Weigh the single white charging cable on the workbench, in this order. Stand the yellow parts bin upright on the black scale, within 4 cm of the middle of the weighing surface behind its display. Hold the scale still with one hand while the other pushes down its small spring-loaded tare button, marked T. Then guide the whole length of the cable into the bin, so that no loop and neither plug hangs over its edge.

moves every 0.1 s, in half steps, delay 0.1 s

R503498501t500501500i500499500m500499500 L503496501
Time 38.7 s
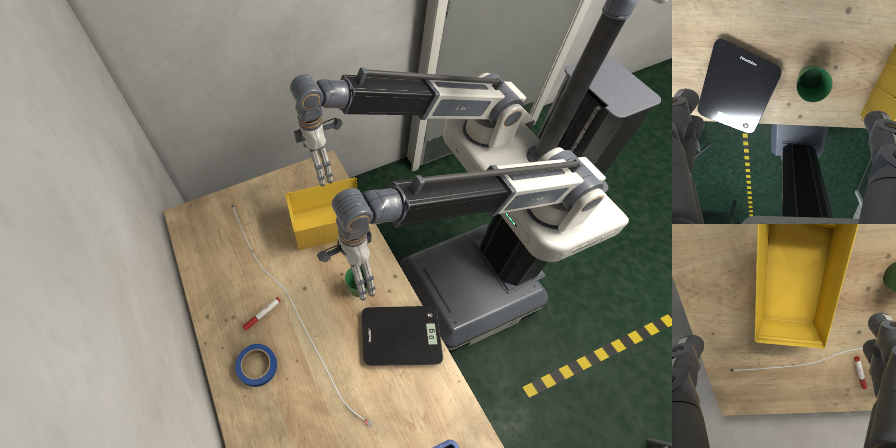C558 R478735456501600500539500408126t500425646i512574647m488574647e499683465 L501735373500600500462500592126t500575645i512426647m488426647e523683382

R502500503497500499500t500509500i500491500m500491500
R503502505495502499500t500512500i500488500m500488500
R502506508492502498500t500511499i500489499m500489499
R501508509491502496500t500508499i500490499m500490499
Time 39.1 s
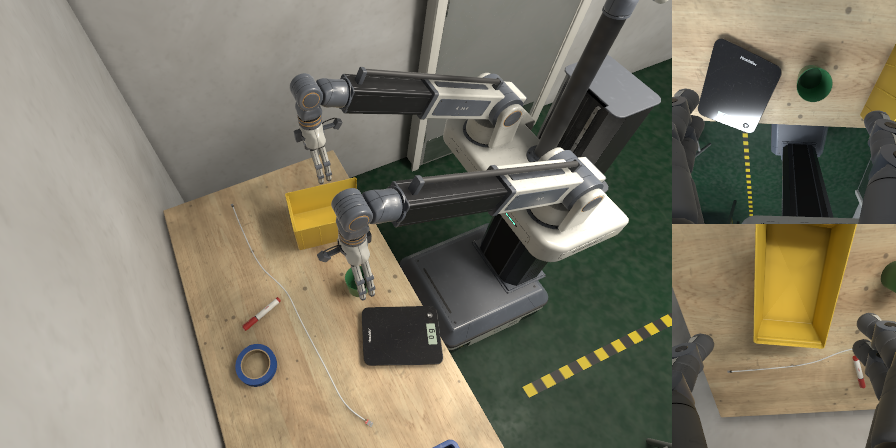C558 R478736456502600498539498408111t500435646i512563647m488563647e499683466 L501735373500600500462500592126t500575645i512426647m488426647e523683382

R500510512489502497500t500506500i500489500m500489500
R500512512486504497500t500506500i500488500m500488500
R501516513484504496500t500506500i500488500m500488500
R499516514482504494500t500507500i500488500m500488500
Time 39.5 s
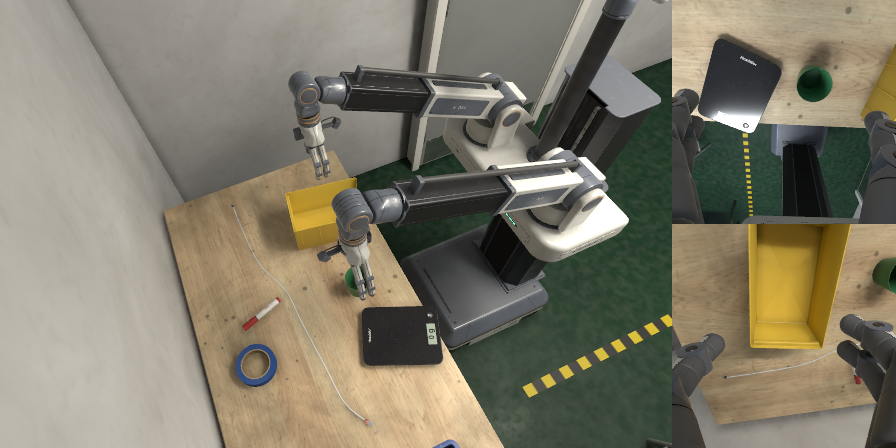C558 R477739458504599489536489408089t500444646i512550647m488550647e497686471 L502735373500600500462500592126t500575645i512426647m488426647e523683382

R500518516482504494500t500508500i500488500m500488500
R500518516482504494500t500509500i500488500m500488500
R500520516482506494500t500509500i500488500m500488500
R500518516482506494500t500509500i500488500m500488500
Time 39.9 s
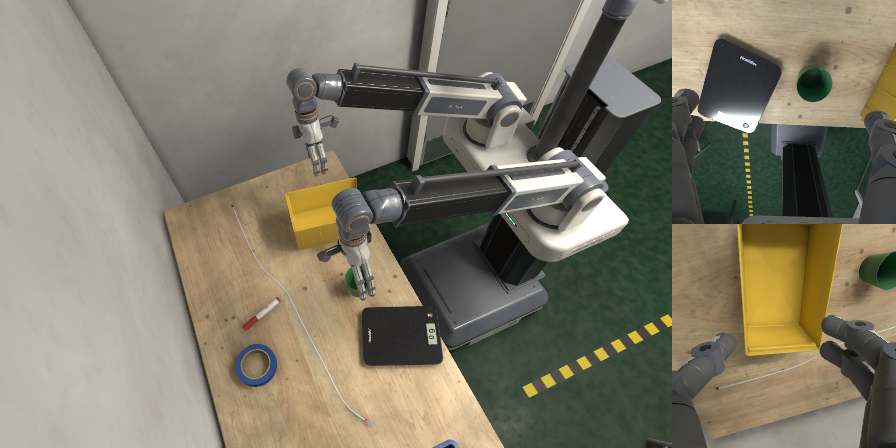C558 R477743461508597477533476409065t500453646i512535647m488535647e495691480 L501735373500600500462500592126t500575645i512426647m488426647e523683382

R500518516481504495500t500509500i500488500m500488500
R502518515481504495500t500512500i500495500m500495500
R500520516482504494500t500512500i500495500m500495500
R500520516482504494500t500512500i500497500m500497500 L503498501
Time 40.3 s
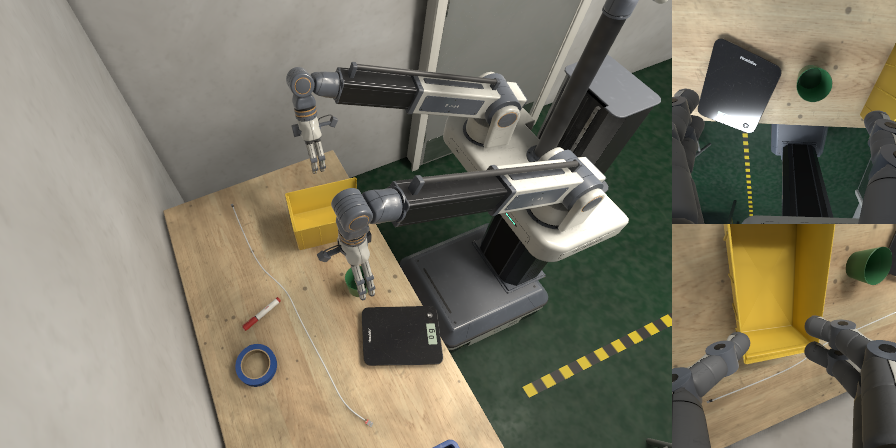C558 R477747463511593464529463412041t500466646i512524647m488524647e494697489 L501735373500600500462500592126t500575645i512426647m488426647e523683382

R499522514482504494500t500503499i500496499m500496499
R500522516481506495500t500513496i500488497m500488497
R502524515481506495500t500503500i500499500m500499500
R500526516482506494500t500513497i500492498m500492498
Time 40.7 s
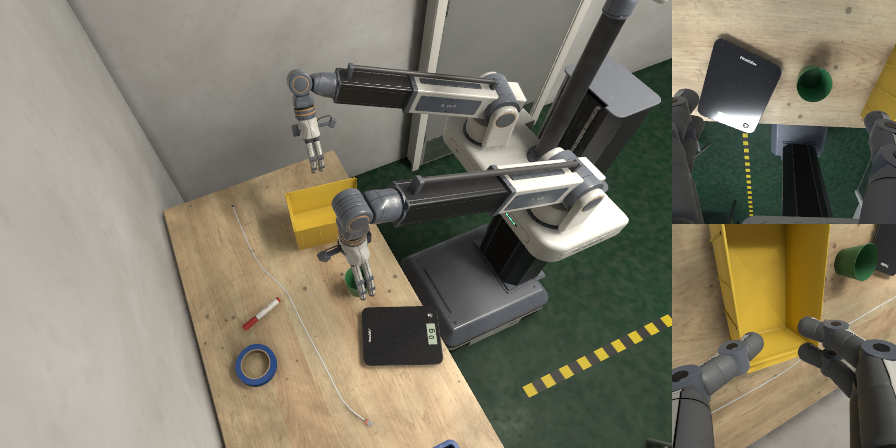C558 R476752466513587452524450416021t500478644i512517645m488517645e493704497 L501735373500600500462500592126t500575645i512426647m488426647e523683382

R499528514484504496500t500499502i500505502m500505502
R499532514484504496500i500505501m500505501
R502534511486502497500
R502534508492502498500
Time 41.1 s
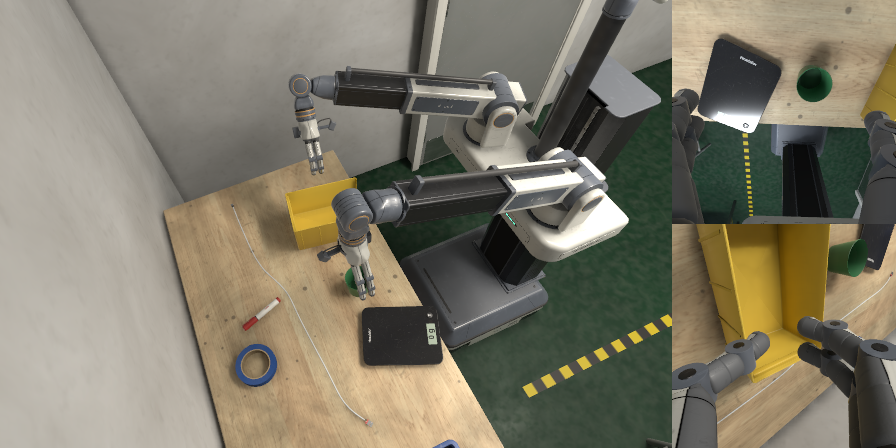C558 R476759469514580442519440422023t500479645i512520646m488520646e492712505 L501735373500600500462500592126t500575645i512426647m488426647e523683382

R502532503
R503528501
R503522501500500500500
R503516501
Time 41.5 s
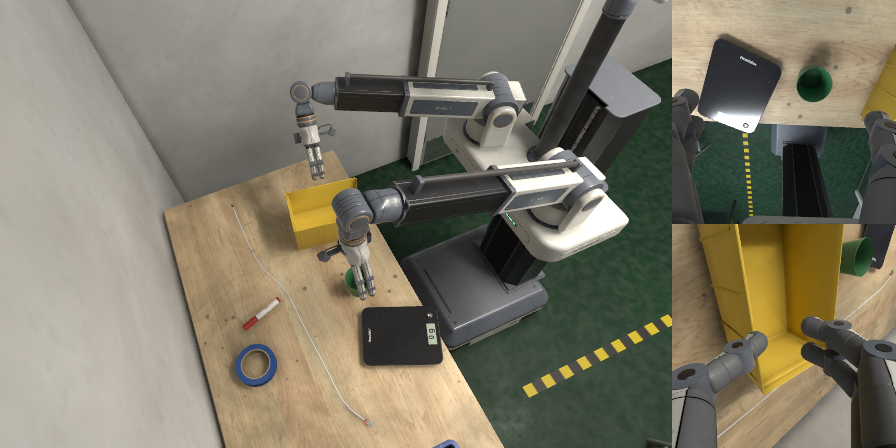C558 R476766469514578440518438424026t500478646i512521646m488521646e492720507 L501735373500600500462500592126t500575645i512426647m488426647e523683382

R501510502
R503504501
hold
hold
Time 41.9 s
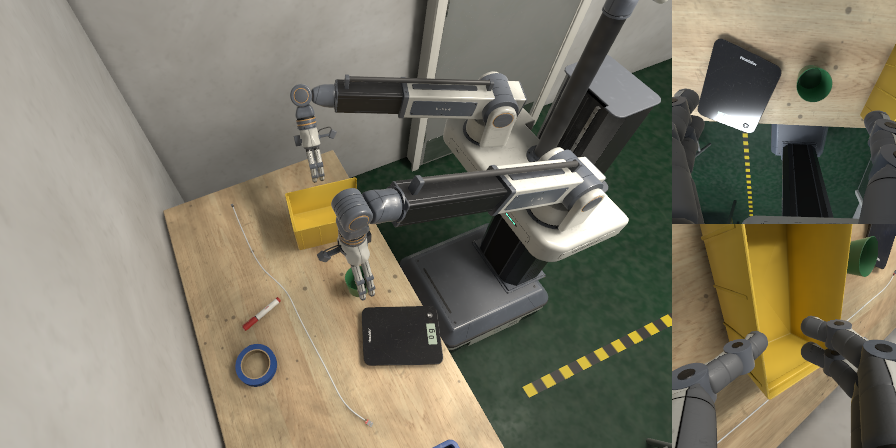C558 R476768469515578439518438424026t500478646i512521646m488521646e492722508 L501735373500600500462500592126t500575645i512426647m488426647e523683382

hold
hold
R503496501
R504494502
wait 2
R502500499
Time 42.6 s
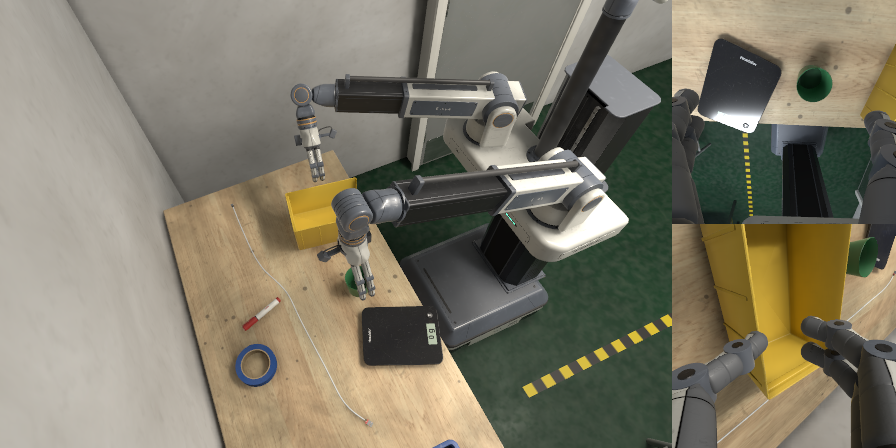C558 R476768469515578439518438424026t500478646i512521646m488521646e492722508 L501735373500600500462500592126t500575645i512426647m488426647e523683382

R502516499
R502534499500498500500
R502548499
R502552499t500505500i500496500m500496500
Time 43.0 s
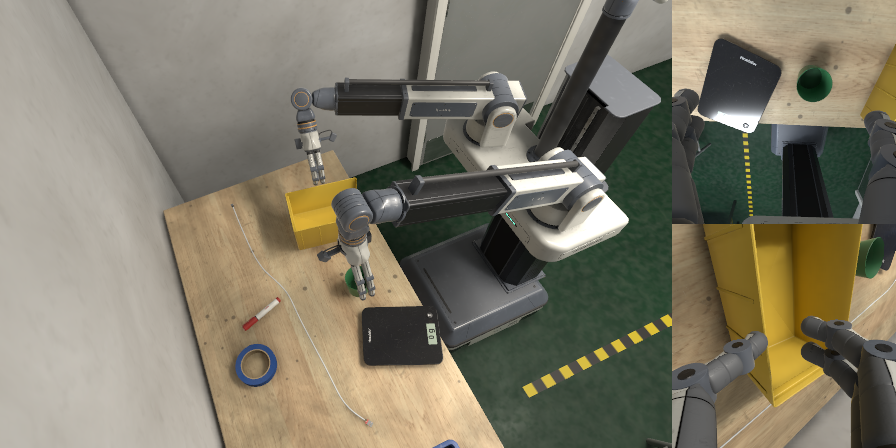C558 R476772469515578440519438424026t500478646i512521646m488521646e492725507 L501735373500600500462500592126t500575645i512426647m488426647e523683382

R502550499500498500500
R500544500t500505500i500496500m500496500
R500538500t500505500i500495500m500495500
R503530501t500505500
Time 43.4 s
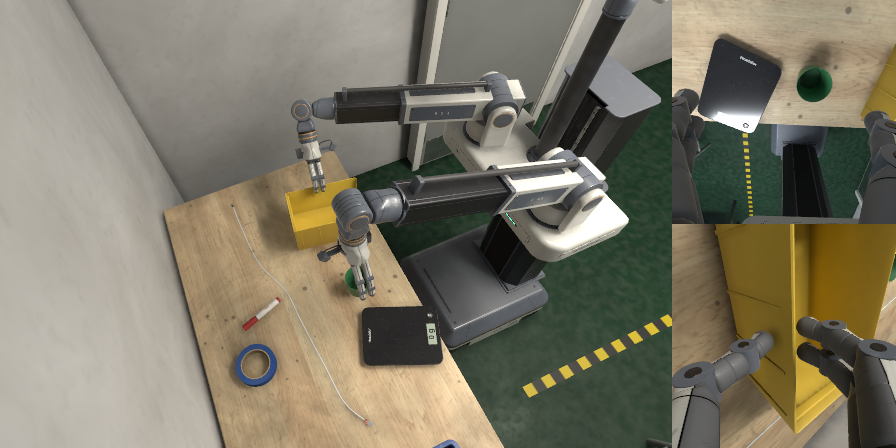C558 R476783469516578440519438424017t500483646i512517646m488517646e491734507 L501735373500600500462500592126t500575645i512426647m488426647e523683382

R503516501t500505500i500495500m500495500
R503504501t500505500i500495500m500495500
Rt500505500i500495500m500495500
Rt500505500i500495500m500495500
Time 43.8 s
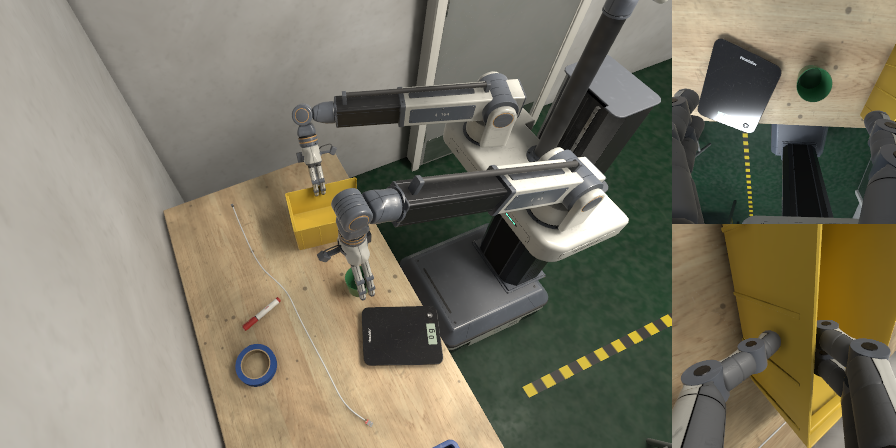C558 R476786469516578440520438424006t500489646i512512647m488512647e491738507 L501735373500600500462500592126t500575645i512426647m488426647e523683382

Rt500502499i500499499m500499499
Rt500513494i500491496m500491496
Rt500523486i500482491m500482491
Rt500530480i500476487m500476487
R503492501t500528481 L506498499t500496500i500504500m500504500
R503474501i500476487m500476487 L520506490498504504500t500488500i500512500m500512500
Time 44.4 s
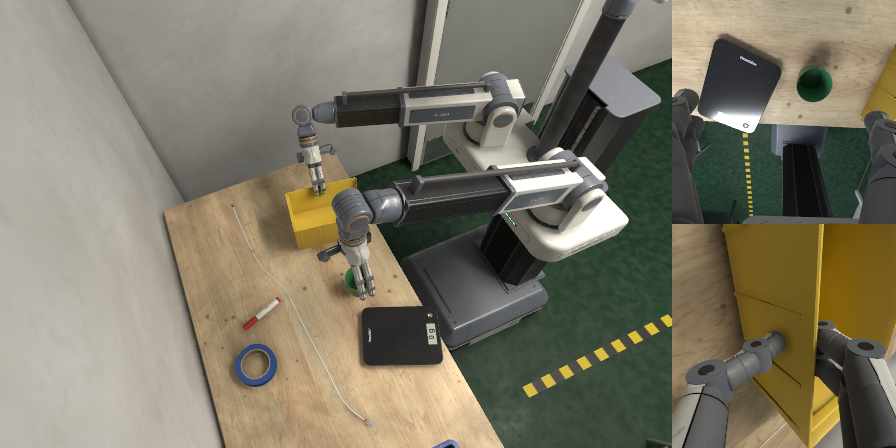C558 R476787469516578440519438424000t500493644i512510646m488510646e491738507 L501735373500600500462500592126t500575645i512426647m488426647e523683382

R503452501t500527483 L536516478498508508500t500488500i500512500m500512500
R503426501 L555528467496512512500t500490500i500511500m500511500
R505406497498502501500 L566534458497516514500t500493500i500511500m500511500
R516398476498510501500 L573538454495518515500t500495500i500511500m500511500
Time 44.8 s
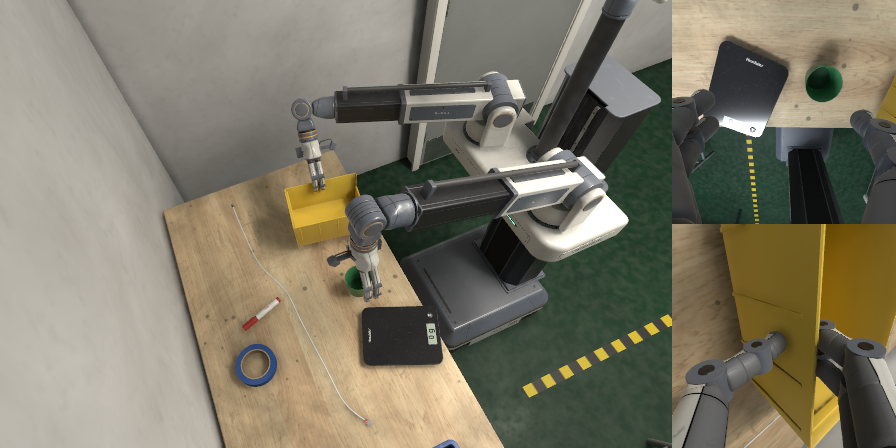C558 R476779469516579440520438424000t500494644i512510646m488510646e492731507 L507738369495600498466500594106t500562646i512439647m488439647e532686379

R530406454497520499500 L573540451495516515500t500495500i500511500m500511500
R545436431497530499500 L573540451493516516500t500494500i500511500m500511500
R553470417497538499500 L573540451493518516500t500492500i500511500m500511500
R559490408497540499500 L576540452495518515500t500491500i500511500m500511500
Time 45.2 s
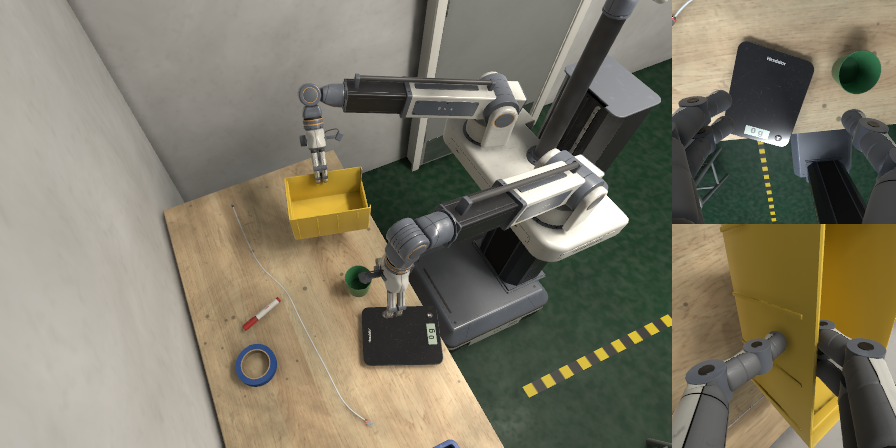C558 R481762461508579439510439422000t500494644i512510646m488510646e501717501 L521747359484599496478500598086t500555646i512453647m488453647e551695374

R559494408497540499500 L576540452495516515500t500491500i500512500m500512500
R559494408498540501500 L574540453493516516500t500491500i500512500m500512500
R558494407497542502500 L574540453493518516500t500491500i500512500m500512500
R558496407496542500500 L574540453495518515500t500492500i500513500m500513500
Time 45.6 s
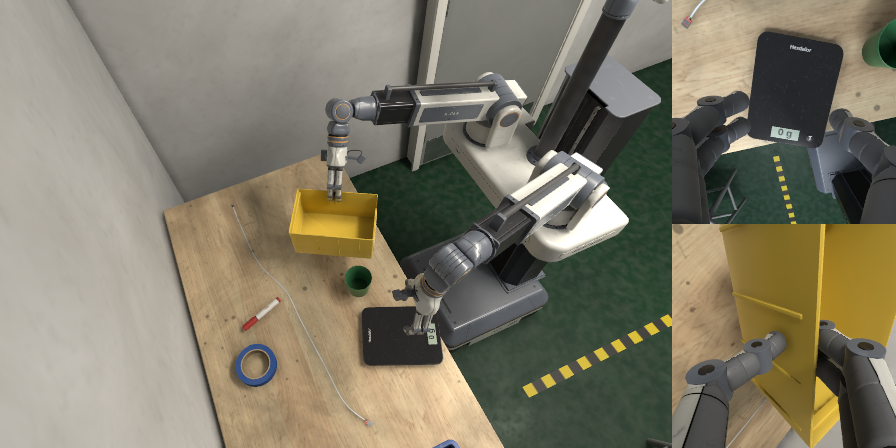C558 R492761442490579440487439422000t500494644i512510646m488510646e522717485 L536756349473596495490503599061t500544646i512467647m488467647e571704367

R559496408497542499500 L573540451495516515500t500489500i500513500m500513500
R559496408497540499500 L573540454495516515500t500488500i500508500m500508500
R558494407496540500500 L574540453493518516500t500487499i500506499m500506499
R558494407496540500500 L574540453493518516500t500486499i500504499m500504499
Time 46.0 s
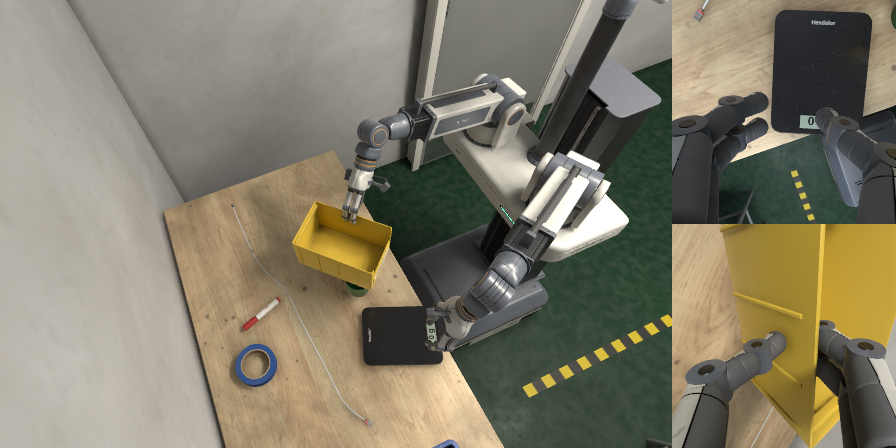C558 R503761422473579445465439429000t500494644i512510646m488510646e541717469 L550764339462592496502506600034t500532646i512481647m488481647e589714361

R558494407498542501500 L573540451495516515500t500496499
R558496407498542501500 L572540452495516515500t500489496i500511497m500511497
R556496408497540499500 L572542452495518515500t500495500i500501500m500501500
R556496408496540500500t500526484 L573542454493518516500t500498501
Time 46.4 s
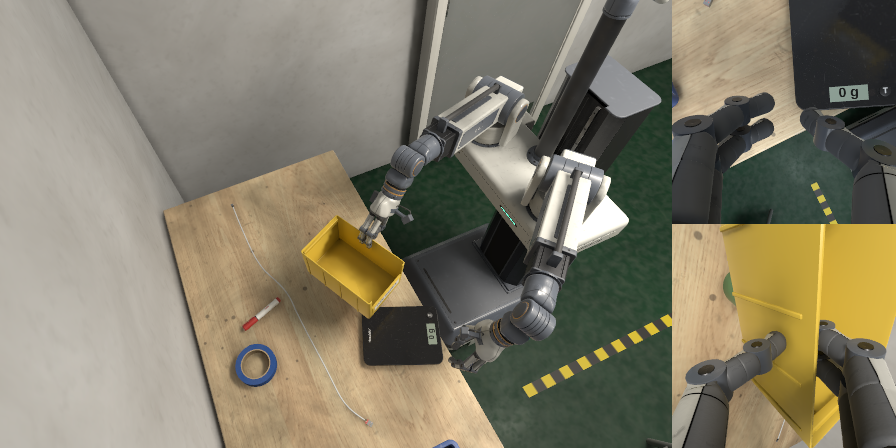C558 R514761403458579456447439442000t500494644i512510646m488510646e556717448 L565773329451587497513510599017t500520644i512486646m488486646e606723352

R556496408496542500500 L573540454493516516500i500497501m500497501
R558496407497542502500 L568536457494516513500t500491497i500507498m500507498
R555496406497540502500 L559532462496514512500t500499501i500499501m500499501
R555496406498540501500 L544524471496510509500t500500501
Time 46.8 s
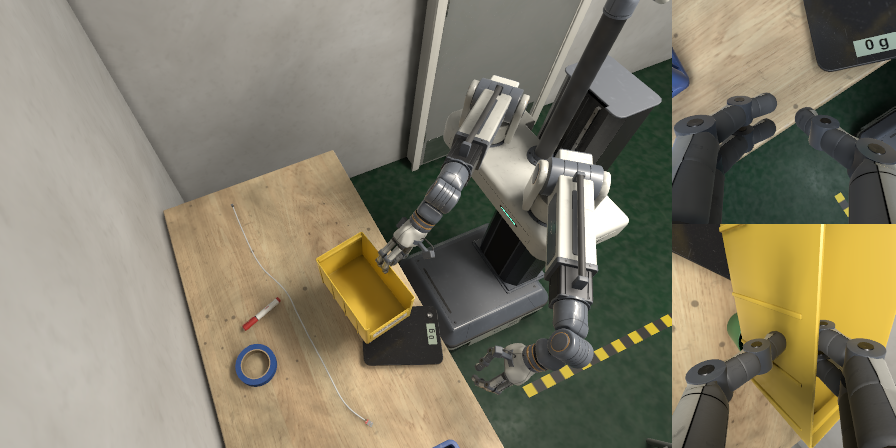C558 R525761384446579469432438460000t500494644i512510646m488510646e569717425 L579782319442581501524516596012t500516645i512487646m488487646e622733343

R554496407497540499500 L531516481497508507500
R555496409497542499500 L516506492
R553496410498540501500 L506500499t500501500i500499500m500499500
R550504416498536501500
